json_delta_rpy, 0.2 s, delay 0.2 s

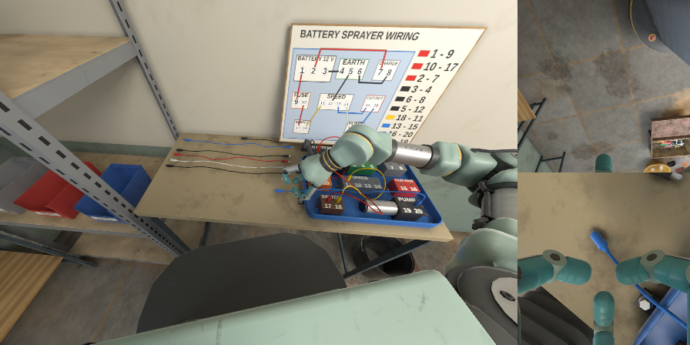R 414 -178 58, 21 49 -85, -33 -78 -53, 23, tips 0 -20 133, 17 9 132, -17 10 132. L 220 383 326, 0 0 -100, 0 -100 0, 142, tips 0 82 147, 71 -41 147, -71 -41 147. Base. Head -10 50. Camera 100 -13 530, 63 -11 -77, -17 -99 0

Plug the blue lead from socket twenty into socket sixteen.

{"right": {"position": {"x": 5.5, "y": 11.9, "z": -17.8}, "rotation": {"roll": 0.0, "pitch": 0.0, "yaw": -1.0}}}
